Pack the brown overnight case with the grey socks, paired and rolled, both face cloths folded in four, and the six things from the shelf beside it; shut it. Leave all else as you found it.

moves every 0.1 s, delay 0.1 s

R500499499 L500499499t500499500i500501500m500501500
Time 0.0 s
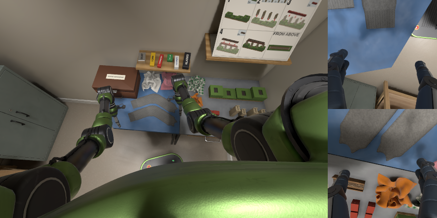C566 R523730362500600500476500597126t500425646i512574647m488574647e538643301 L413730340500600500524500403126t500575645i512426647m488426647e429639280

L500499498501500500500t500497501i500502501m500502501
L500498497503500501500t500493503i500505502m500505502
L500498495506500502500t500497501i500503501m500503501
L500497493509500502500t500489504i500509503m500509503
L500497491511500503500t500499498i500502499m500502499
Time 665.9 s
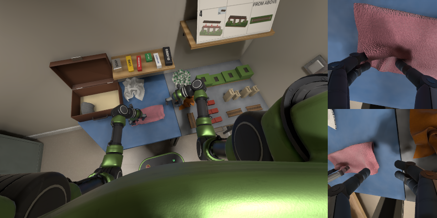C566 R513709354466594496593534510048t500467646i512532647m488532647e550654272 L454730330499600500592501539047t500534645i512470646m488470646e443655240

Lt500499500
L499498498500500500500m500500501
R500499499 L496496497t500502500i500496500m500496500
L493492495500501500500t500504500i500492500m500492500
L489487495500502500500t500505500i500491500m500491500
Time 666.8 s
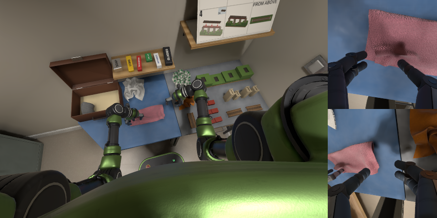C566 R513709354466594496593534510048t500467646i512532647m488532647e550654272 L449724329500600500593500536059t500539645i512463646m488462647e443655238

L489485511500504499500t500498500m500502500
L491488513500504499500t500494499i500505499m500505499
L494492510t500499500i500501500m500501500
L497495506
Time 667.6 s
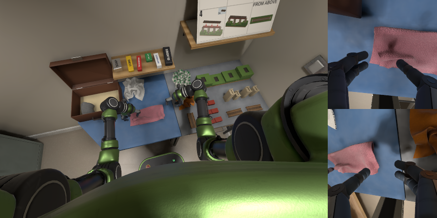C566 R513709354466594496593534510048t500467646i512532647m488532647e550654272 L445718334501600500595499531055t500536645i512465646m488465647e442654244

L496511504501502498500m500501500
L494515506501502498500t500499500i500501500
L495516505501502498500
L497517503501502498500t500496500i500503500m500503500
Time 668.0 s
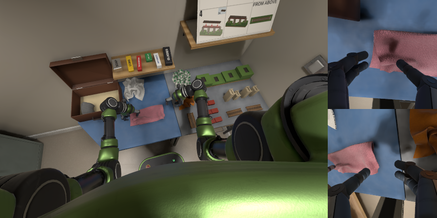C566 R513709354466594496593534510048t500467646i512532647m488532647e550654272 L443722336503600501596497529054t500536645i512465646m488465647e441654246

L498517501t500500501i500501500m500501500
L499518500501501499500t500500501
L499516500t500501500
L500512499
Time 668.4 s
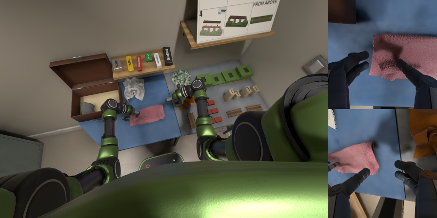C566 R514709354466594496593534510048t500467646i512532647m488532647e550654272 L443728336505600501596495527052t500535646i512466646m488466647e440654248

hold
hold
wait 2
L500501499
hold
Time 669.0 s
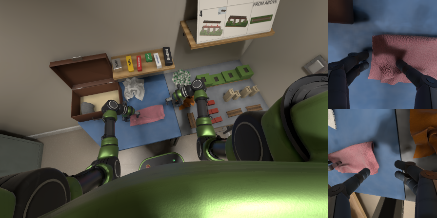C566 R513709354466594496593534510048t500467646i512532647m488532647e550654272 L443730336505600502596495527052t500535645i512466646m488466647e440654249

L500502499
L500502499
hold
hold
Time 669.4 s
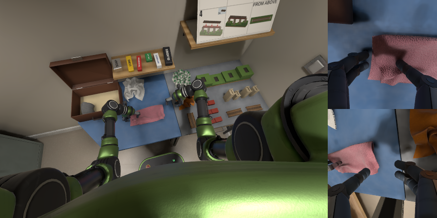C566 R513709354466594496593534510048t500467646i512532647m488532647e550654272 L443731336505600502596494527052t500535645i512466646m488466647e440654249

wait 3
L501501499t500498500i500502500m500502500
L502501500t500492499i500506499m500506499
L503501500t500485497i500511498m500512498
L503501500t500476493i500518496m500519495
Lt500472490i500522494m500522494
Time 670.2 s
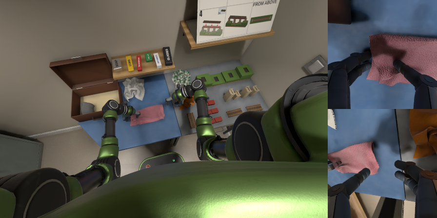C566 R513709354466594496593534510048t500467646i512532647m488532647e550654272 L443731337505600502596494527036t500526644i512473645m488474646e440654249

L502501500t500481494i500517496m500516496
L503500500t500493499i500508499m500508499
L504500500t500500503i500502501m500505500
L504501500t500503503i500501501m500503500
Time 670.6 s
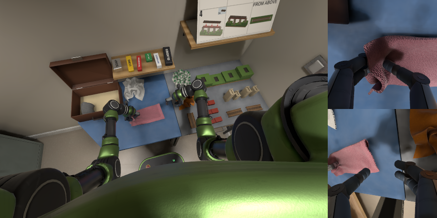C566 R513709354466594496593534510048t500467646i512532647m488532647e550654272 L444731337505600502596495527007t500509639i512486643m488484644e440654249

L504502500t500507504i500497502m500499501
Lt500510504i500495502m500496501
L504501499t500511504i500494502m500495502
L504502499t500507503i500498501m500498501
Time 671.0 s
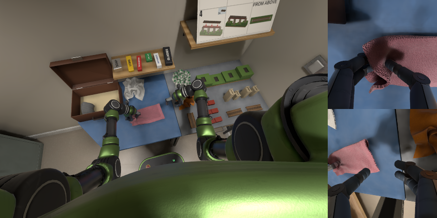C566 R513709354466594496593534510048t500467646i512532647m488532647e550654272 L445731338505600502596495527015t500515642i512482646m488482645e441654250

L504502500t500503502i500501500m500501500
L503502500t500494499i500508498m500508498
L504501500t500485494i500515495m500515495
Lt500478489i500521492m500521492
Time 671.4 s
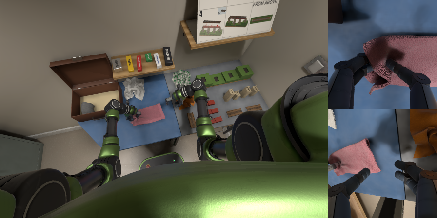C566 R514709354466594496593534510048t500467646i512532647m488532647e550654272 L446731338505600502596495527013t500514643i512484645m488483646e441654250

L503501499t500480490i500518493m500519492
L503501500
L503501500t500482491i500516493
L503501500
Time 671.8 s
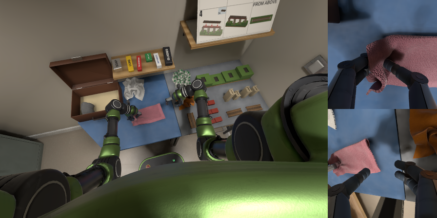C566 R513709354466594496593534510048t500467646i512532647m488532647e550654272 L447731338505600502596495527005t500509641i512489644m488487645e441654250

hold
L502501499m500518492
hold
hold
hold
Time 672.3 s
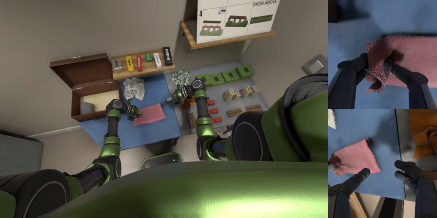C566 R513709354466594496593534510048t500467646i512532647m488532647e550654272 L448731338505600502596495527004t500509641i512489644m488487645e441654250

L501502499
hold
L501501499
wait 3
R502498500 L501495499
R504497501500501501500 L502489499501500501500
R508495502500502502500 L505481500502500503500
R510493502500502502500 L507475501503500504500
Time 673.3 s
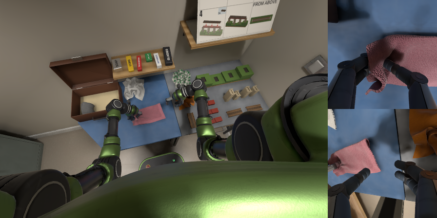C566 R514708354466594496593535510048t500467646i512532647m488532647e551654272 L448730338505600502596495527005t500509641i512489644m488487645e441654249

R512492502500502503500 L510472502503500505500
R512491503500502503500 L514472503502499505500
R513491504500502503500 L518473504501499505500
R513492504500502503500 L523474505501499504500
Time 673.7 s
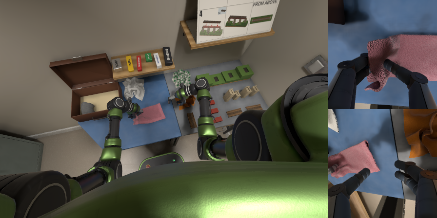C566 R518706356462593497592538507048t500467646i512532647m488532647e551654272 L451721339499600505596500528004t500509641i512489644m488487645e442654246

R513492504500503503500 L527478507501499504500
R513492503500503504500 L530482507501498504500
R513491504500503504500 L532489508500498505500
R513491504500502503500 L532495508500498505500
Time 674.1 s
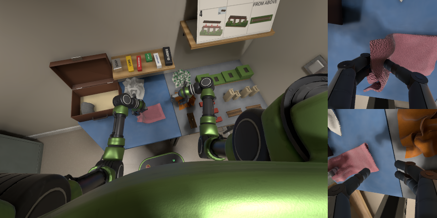C566 R522703357459591498591541504048t500467646i512532647m488532647e552654273 L460714341494600506596504529004t500509641i512488645m488487645e444654247

R513491504500502503500 L533500509499499504500
R513491504500502503500 L533503510498499504500
R513491504500503503500 L532506509497499503500
R512491504500503503500 L530509509497498503500i500517492
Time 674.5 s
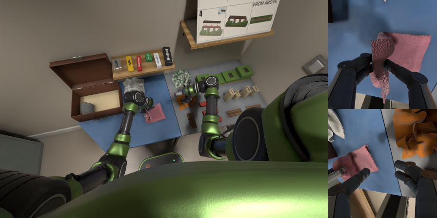C565 R527701354455589500589545501048t500467646i512532647m488532647e552655269 L471714340488599504595510530004t500509641i512488645m488487645e446654247

R512492503500502503500 L526513507497498503500
R511492503500502503500 L523516506497498502500
R509493502 L518516504497499501500
R507494501500501502500 L513514503498499501500
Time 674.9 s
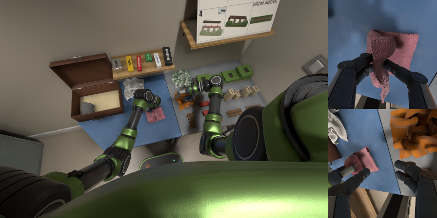C565 R531698355452588501588548499048t500467646i512532647m488532647e553654270 L480718343484599500594515532004t500509641i512488645m488486645e450652254

L507509501
hold
R500499499
hold
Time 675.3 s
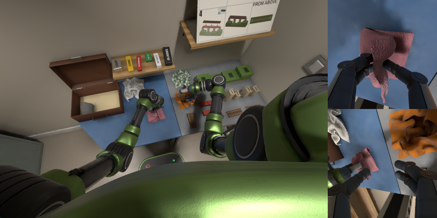C565 R532697356450587501587550498048t500467646i512532647m488532647e554654271 L484722344483598498593517532004t500508641i512488645m488486645e451651258

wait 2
R499499499
R498499499
L499499499
hold
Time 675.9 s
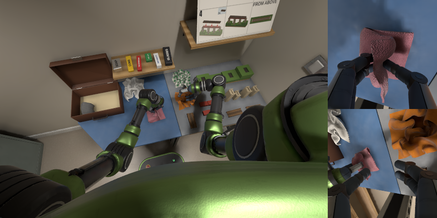C565 R533697356450587501587550498048t500467646i512532647m488532647e554654271 L484722344483599498593517532004t500508641i512488645m488486645e451651258

hold
L500504499500500497500
L501508500500500495500
L501511500501500493500
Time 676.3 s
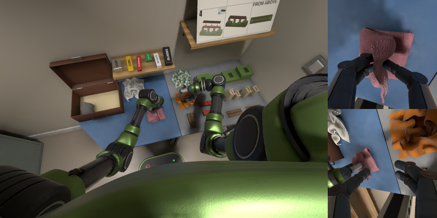C565 R532697356450587501587550498048t500467646i512532647m488532647e554654271 L484723344485599498593515532004t500509641i512488645m488486645e451651258

L502511501501500493500
L502512500501500492500
L502511500501500492500
L501508499
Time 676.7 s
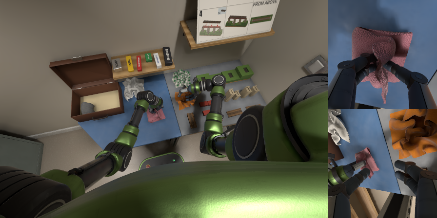C565 R532697356450587501587550498048t500467646i512532647m488532647e554654271 L485727345493600499594507532004t500509641i512488645m488487645e450651258

hold
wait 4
L500501499i500516493m500518492
L501501499500501499500t500489495i500511495m500513495
L502502500t500501501i500501500m500502499
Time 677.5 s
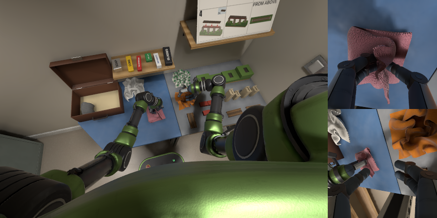C565 R532697356450587501587550498048t500467646i512532647m488532647e554654271 L485728345496600499595504532004t500509641i512489645m488487645e450651258

L502502500t500512504i500492502m500494501
L503502500t500515504i500489502m500491501
L503501500t500513504
L503501500500500499500t500512501i500487501m500489501
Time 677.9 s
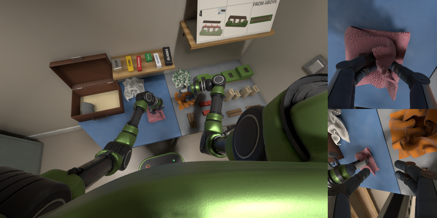C565 R532697356450587501587550498048t500467646i512532647m488532647e554654271 L486729345497600499595503531018t500518644i512484646m488483646e450651259

L502500500t500505500i500489501m500490501
L502500500t500504499i500487500m500488501
L502500500t500502500i500488500m500488501
L503501500t500503500i500488500m500488501
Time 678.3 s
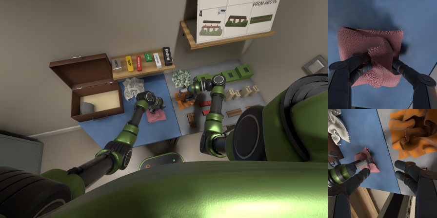C565 R532697356450587501587550498048t500467646i512532647m488532647e554654271 L487729346498600499595502531038t500528645i512473646m488473646e450650260

L503501500t500505500i500488500m500488500
L503501500t500505500
L502500500t500506500i500491500m500490500
L502500499m500493500
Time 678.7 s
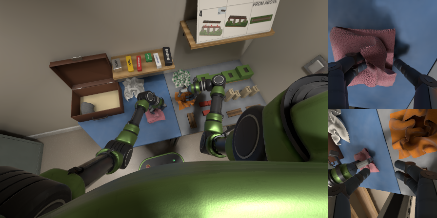C565 R532697356450587501587550498048t500467646i512532647m488532647e554654271 L489729346498600499595502531053t500532645i512462646m488462646e451650260

L502500499t500506500i500493500m500493500
L503501500t500504500i500495501
L503501500t500506500i500494501m500494500
L503501500t500504500i500496501m500496500
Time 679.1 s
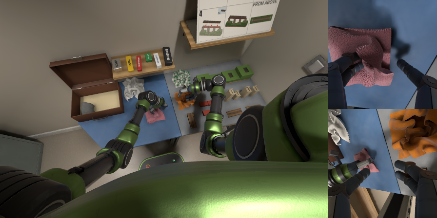C565 R532697356450587501587550498048t500467646i512532647m488532647e554654271 L490729346498600499595502531065t500538645i512456646m488456646e451650261

L503500500i500498500
Li500501500m500500501
L501500499m500502501
Li500504500m500503501
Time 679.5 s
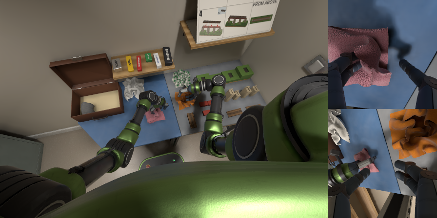C565 R532697356450587501587550498048t500467646i512532647m488532647e554654271 L491729347498600499595503531072t500542645i512453646m488453646e452649262

Li500505500m500504500
Li500506500m500505500
Li500506501m500506500
Li500506501m500506501
hold
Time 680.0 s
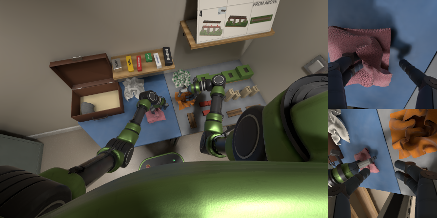C565 R532697356450587501587550498048t500467646i512532647m488532647e554654271 L491729347498600499595503531068t500542645i512457647m488456646e452649262

Li500504500m500505500
Lm500504500
L500499499i500503500
L500496499
L501493500501500498500
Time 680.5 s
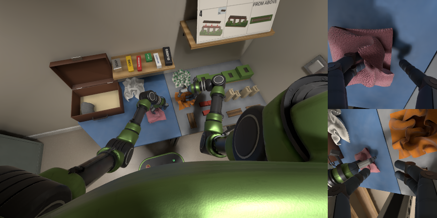C565 R532697356450587501587550498048t500467646i512532647m488532647e554654271 L491729347498600499595503531065t500542645i512460647m488460647e452649262

L501491500
L502491500m500501500
L503491500i500499500
L505492501501500499500i500498500m500498500
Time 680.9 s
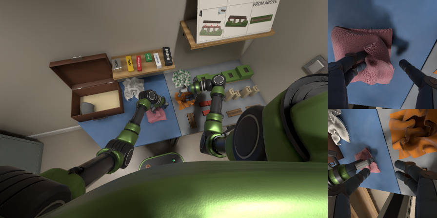C565 R532697356450587501587550498048t500467646i512532647m488532647e554654271 L492726347499600500595501531064t500542645i512462647m488461647e452650261

L506492501501500498500
L505494501i500498500
L503496500
hold
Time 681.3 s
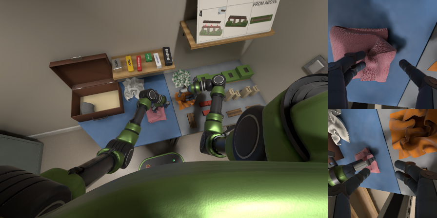C565 R532697356450587501587550498048t500467646i512532647m488532647e554654271 L494724347501600500595499531065t500542645i512460647m488460647e452650261

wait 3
L496499498
L493498496500500499500
L490498493501500498500
L490499490t500499500i500501500m500501500
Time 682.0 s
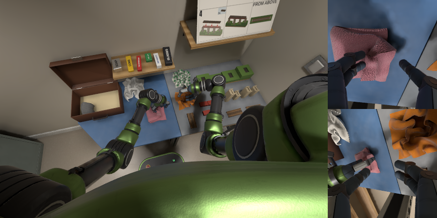C565 R532697356450587501587550498048t500467646i512532647m488532647e554654271 L493724347501600500595499532066t500542645i512459647m488460647e452650260

L492503486m500500499
L495507484500499499500
L500508487t500495500i500504500m500504500
L504506492t500497500i500503500m500503500
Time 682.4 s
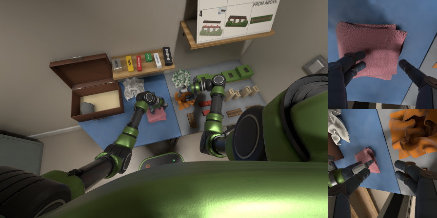C565 R532697356450587501587550498048t500467646i512532647m488532647e554654271 L491724344503600501595497532065t500541645i512460647m488460646e450652255

L511504498t500494499i500505499m500505500
L517502502t500486497i500511498m500511498
L521502504t500497500i500502500m500502500
L521501504t500491499i500508499m500508499
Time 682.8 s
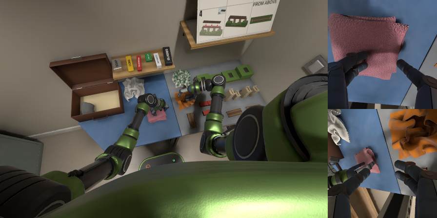C565 R532697356450587501587550498048t500467646i512532647m488532647e554654271 L493726342503600501595497532052t500534645i512465646m488465646e450652255

L519501505t500503502i500499501m500499501
L516499504t500503501
L511495504
L507490504
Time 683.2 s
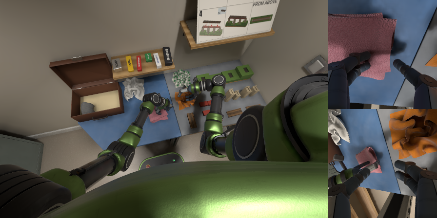C565 R532697356450587501587550498048t500467646i512532647m488532647e554654271 L500727344503600501595497532046t500531645i512468646m488469646e453650259

L503487504i500499500m500499500
L500488503
L499491501
L499495500
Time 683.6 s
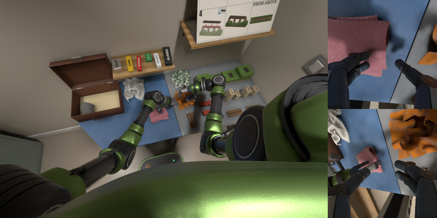C565 R532697356450587501587550498048t500467646i512532647m488532647e554654271 L502724346503600501595497532049t500534645i512467647m488468646e454650260

hold
hold
L493496498
L486493496501501499500
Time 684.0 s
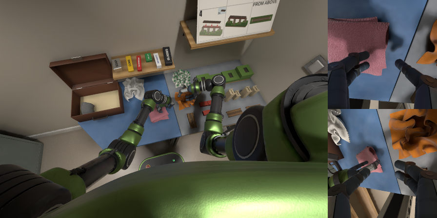C565 R532697356450587501587550498048t500467646i512532647m488532647e554654271 L502723346503600501595497532050t500534645i512467647m488467646e454650260

L475490494
L467490492501501498500t500499500
L460492492501500498500t500496500i500503500m500503500
L456495491501500497500t500498500m500502500
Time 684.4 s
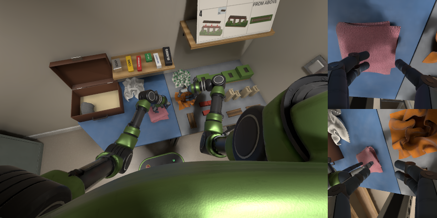C565 R532697356450587501587550498048t500467646i512532647m488532647e554654271 L494720344505600502595495531049t500533645i512467647m488467646e451651256

L455497491501500497500t500495499i500505500m500504500
L458498492501500497500t500499500i500501500m500501500
L464498493
L472499494500500498500
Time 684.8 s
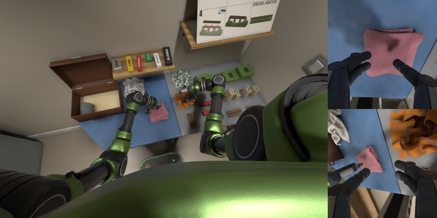C565 R532697356450587501587550498048t500467646i512532647m488532647e554654271 L479719342509600503595491531043t500530645i512470647m488470646e446653250

L483499496t500501500
hold
hold
hold
